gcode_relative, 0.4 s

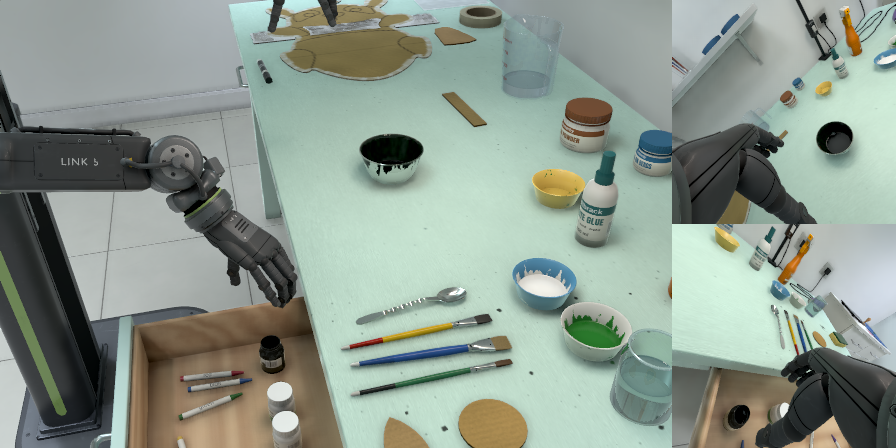R 310 -405 159, 0 0 -100, 83 -56 1, 66, tips 12 0 105, 18 78 106, 3 79 105, -10 79 102, -24 80 90. L 445 -26 377, 0 0 -100, -100 0 0, 81, tips 13 10 103, 18 -89 104, 3 -90 105, -11 -90 102, -24 -88 86. Camera 286 -1110 749, 15 80 -58, 98 -21 -4

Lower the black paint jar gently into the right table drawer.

T1 G91 G1 X0.0 Y0.0 Z0.0 A0.0 B0.0 C0.0 S66.3
